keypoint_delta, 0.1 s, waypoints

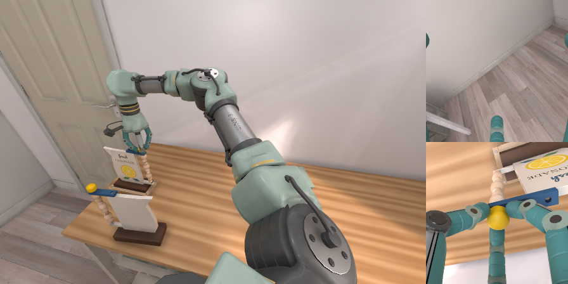R -274 362 510, 0 100 0, -50 0 87, 20, tips 0 -17 147, 17 10 147, -15 9 146. L -566 143 -295, -83 25 50, 51 -4 86, 142, tips 0 82 147, 71 -41 147, -71 -41 147. Base. Head -56 33. Camera 1376, 0 54 84, 100 0 0

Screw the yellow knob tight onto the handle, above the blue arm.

R500500499472500513528499491t500504498i494499498m503498499 L500500500500500500499500500 B500501500 E501500
